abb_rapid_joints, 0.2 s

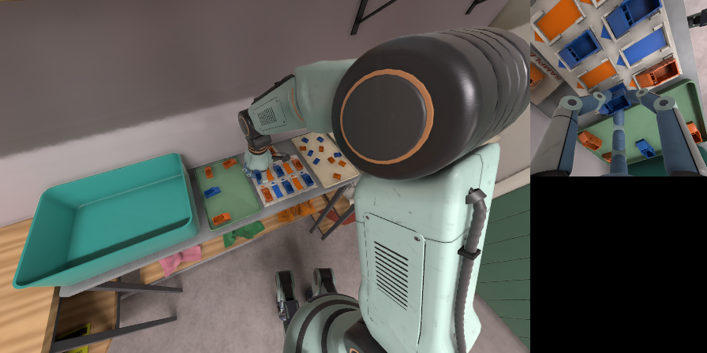R joints -25 21 102 -7 48 -110, 424 205 47, 1 0 -100, -76 65 -1, 25, tips 0 -20 147, 17 10 147, -18 11 147. Torso joints 174. Camera 50 206 592, 56 -3 -83, -6 -100 0
MoveAbsJ [-25.4,20.8,101.6,-6.8,47.8,-109.9], vmax, fine, tool0;
g_MoveTo 25.2;
Set_thumb [0.0,-20.1,147.0];
Set_index [17.4,10.5,146.6];
Set_middle [-18.4,10.9,146.6];
Set_torso [174.3];

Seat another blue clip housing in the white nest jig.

MoveAbsJ [-25.2,20.8,102.0,-6.9,47.4,-111.2], vmax, fine, tool0;
g_MoveTo 10.7;
Set_thumb [0.0,-14.8,145.1];
Set_index [12.4,7.4,144.0];
Set_middle [-11.9,6.5,143.9];
